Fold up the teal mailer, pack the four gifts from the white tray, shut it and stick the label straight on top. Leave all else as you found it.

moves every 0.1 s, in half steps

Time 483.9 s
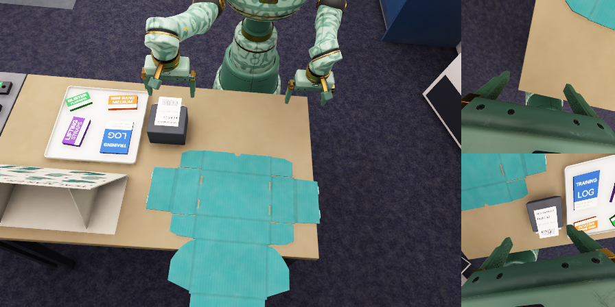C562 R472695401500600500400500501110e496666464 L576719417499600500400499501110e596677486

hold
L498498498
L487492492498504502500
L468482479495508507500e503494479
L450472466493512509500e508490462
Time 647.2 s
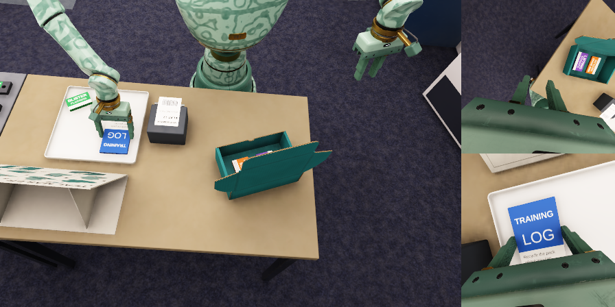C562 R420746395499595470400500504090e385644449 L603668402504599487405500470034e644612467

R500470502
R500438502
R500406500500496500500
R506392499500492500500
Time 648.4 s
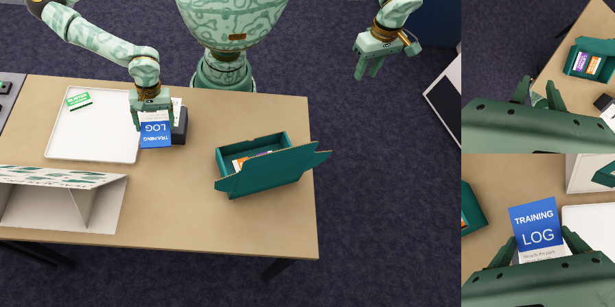C562 R461719386504595470401500489090e393649435 L603668402504599487405500470034e644612467

R623498474500492500500
R625498474500490500500
R623498474498490498500
R623498474498492498500e602524439
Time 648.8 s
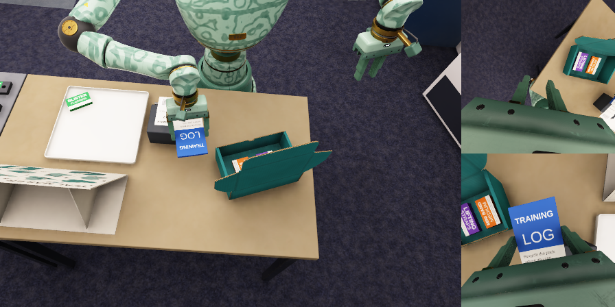C562 R487719380505595470402500482090e413659419 L603668402504599487405500470034e644612467

R623498474500492498500
R625498474500490498500
R623498474500490500500
R623498474500492500500
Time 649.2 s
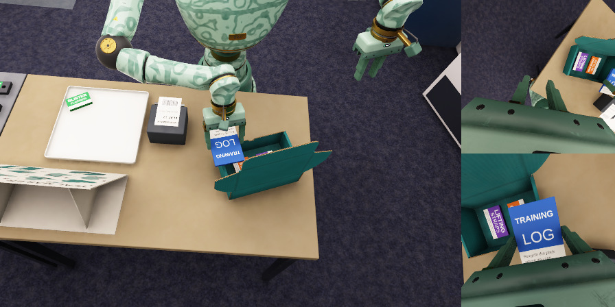C562 R514719373507595471403499476090e437662409 L603668402504599487405500470034e644612467

R623498474500492498500
R616502475498490498500
R590520477
R558536480498496498500
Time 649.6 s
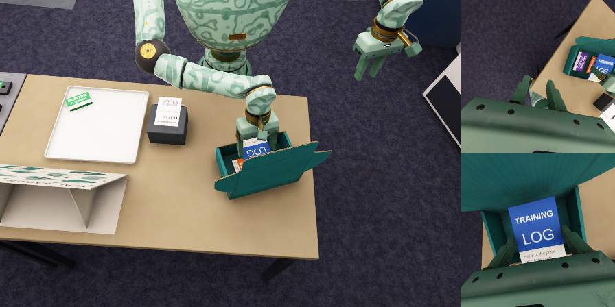C562 R536721368508595471404499471090e461663407 L603668402504599487405500470034e644612467

R528534487
R507522493
R497510496500500498500
hold
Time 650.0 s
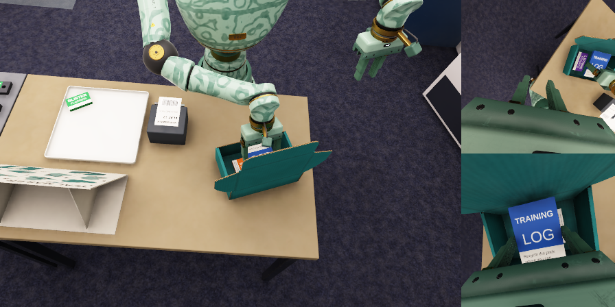C562 R538726367509595471405500470090e466665408 L603668402504599487405500470034e644612467

hold
hold
R498530500
R500560500
R502570502
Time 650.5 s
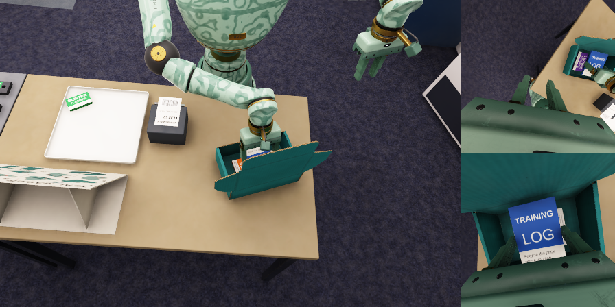C562 R538732366509595471405500470090e467667410 L603668402504599487405500470034e644612467

R502566502
R500550502
R498528500
R498512500
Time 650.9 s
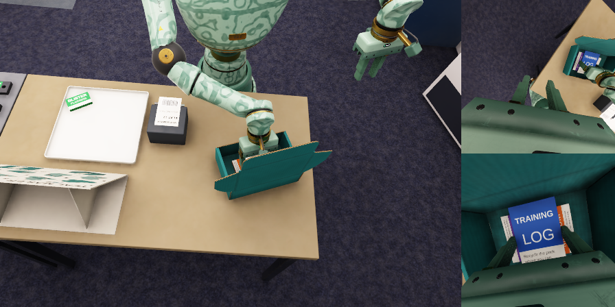C562 R538743366509595471405500470090e470671413 L603668402504599487405500470034e644612467

hold
hold
R500502502500500500512
hold
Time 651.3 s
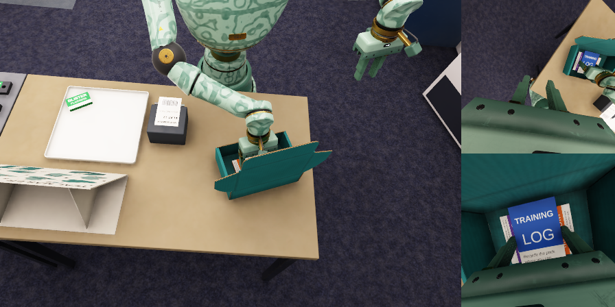C562 R538743366510595470405500470098e470671413 L603668402504599487405500470034e644612467

hold
hold
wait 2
R500448500500488500500
R500398500500474500477e462460466
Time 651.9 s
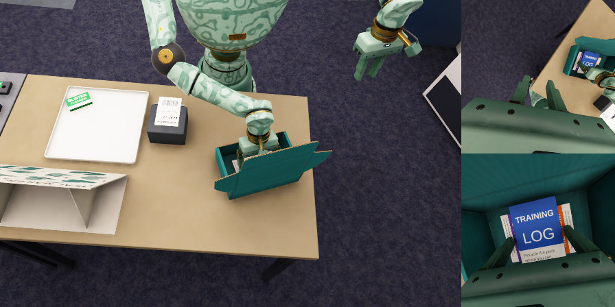C562 R539740367510595471406500467102e469670412 L603668402504599487405500470034e644612467

R492382503500470500500e453450463
R479398509500470502500
R445432523500468502500
R409468537500468500500
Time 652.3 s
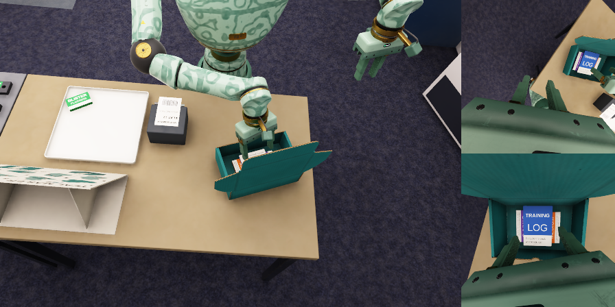C562 R533719369516595473416500446079e456662406 L603668402504599487405500470034e644612467

R384490545500470500500
R374498549500470502500
R373500551500468502500
R375502551502468502500
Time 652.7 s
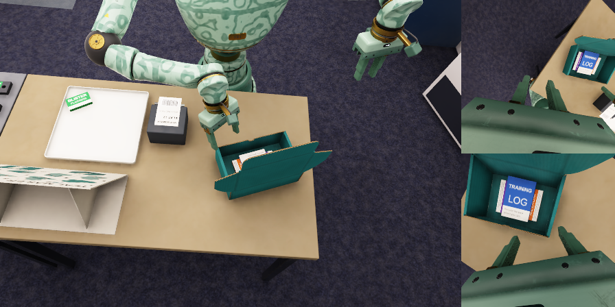C562 R508718379522595477430499429079e426661412 L603668402504599487405500470034e644612467

R375502551502470502500
R373502551500470502500
R371502553500468500500
R373502553500468500500
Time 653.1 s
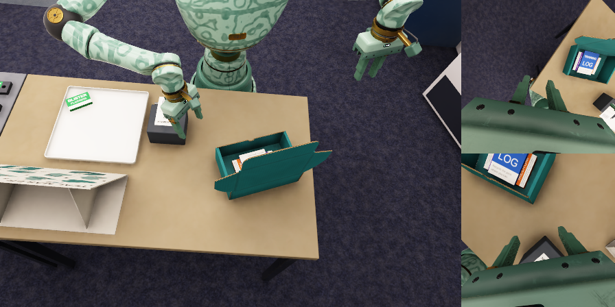C562 R481718390526595483447500415079e401654427 L603668402504599487405500470034e644612467

R371502553500468502500
R371502553502466502500
R371502551502462502500
R373500551500460502500
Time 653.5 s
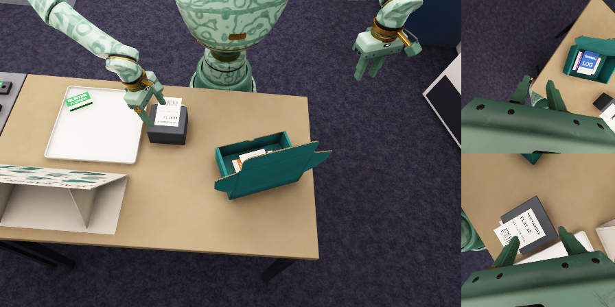C562 R454719401530595491470500404079e385639447 L603668402504599487405500470034e644612467

R372500549500458502500
R371500551500458502500
R371500551500458500500
R370500549502458500500e492454552
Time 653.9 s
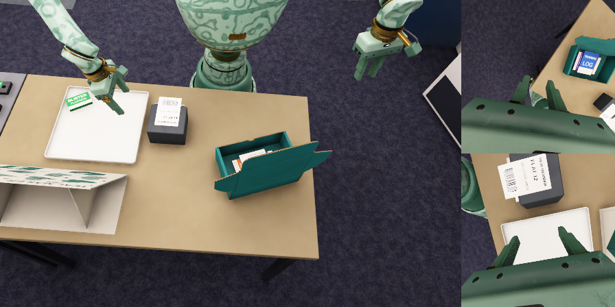C562 R427719412531595500500500400079e379623462 L603668402504599487405500470034e644612467

R372500549500456502500
R371500551500456502500
R373502551500456502500
R380504546500458502500
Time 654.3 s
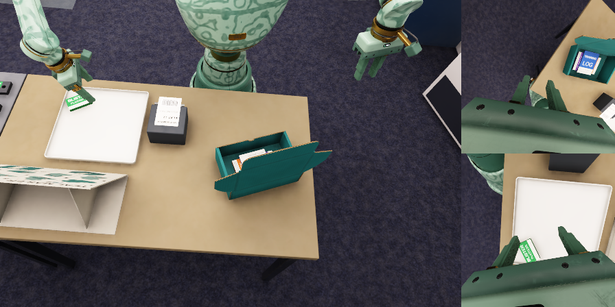C562 R403718421530595508527500404079e379617470 L603668402504599487405500470034e644612467

R399520539500466502500
R430540528502476500500
R460566515502486500500
R485578505
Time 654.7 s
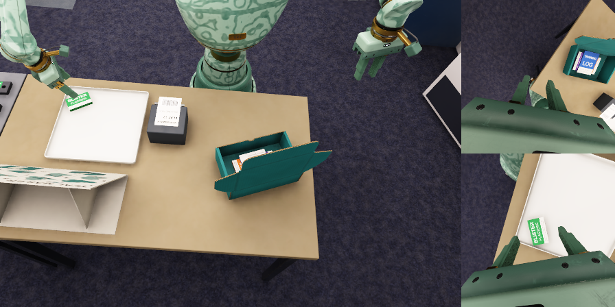C562 R383727429528595515548500412079e378620468 L603668402504599487405500470034e644612467

R500560500
R502530500
R502512502
hold
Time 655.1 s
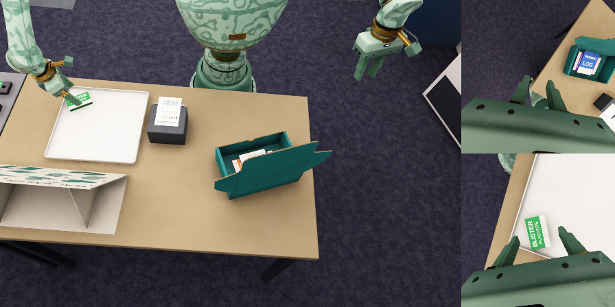C562 R383735429527595515548500412079e379625463 L603668402504599487405500470034e644612467

hold
hold
R499522504500500500497
R499544506500502500500
